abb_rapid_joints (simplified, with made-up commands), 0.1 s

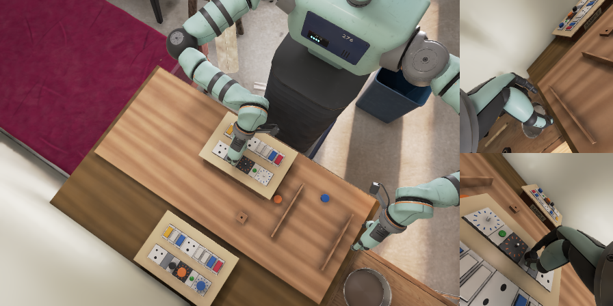R joints 72 42 -66 113 73 -107 117, 495 -59 90, 1 1 -100, 100 0 1, 7, tips 13 25 104, 14 53 105, 6 37 59. L joints 69 93 -63 114 88 -64 65, 512 351 170, 0 0 -100, -100 1 0, 36, tips 13 -6 104, 13 -73 105, 5 -37 63. Torso joints 253. Base. Camera 708 57 1107, -20 -13 -97, -55 83 0
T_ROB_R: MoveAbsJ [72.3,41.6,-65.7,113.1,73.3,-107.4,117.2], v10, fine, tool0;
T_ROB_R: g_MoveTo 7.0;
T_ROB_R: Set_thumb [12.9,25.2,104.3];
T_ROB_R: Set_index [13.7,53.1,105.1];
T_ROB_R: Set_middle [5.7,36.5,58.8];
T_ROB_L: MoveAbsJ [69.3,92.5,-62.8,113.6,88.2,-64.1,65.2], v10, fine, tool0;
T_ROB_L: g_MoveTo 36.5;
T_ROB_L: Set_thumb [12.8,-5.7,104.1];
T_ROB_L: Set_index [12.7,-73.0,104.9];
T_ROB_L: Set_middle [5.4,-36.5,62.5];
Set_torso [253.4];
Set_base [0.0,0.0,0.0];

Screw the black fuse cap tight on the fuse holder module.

T_ROB_R: g_MoveTo 0.0;
T_ROB_R: Set_thumb [12.9,29.2,103.3];
T_ROB_R: Set_index [13.7,49.0,104.1];
T_ROB_R: Set_middle [5.7,36.6,55.3];
T_ROB_L: g_MoveTo 36.3;
T_ROB_L: Set_thumb [13.0,-5.6,104.1];
T_ROB_L: Set_index [12.6,-73.1,104.9];
T_ROB_L: Set_middle [4.6,-36.5,62.6];
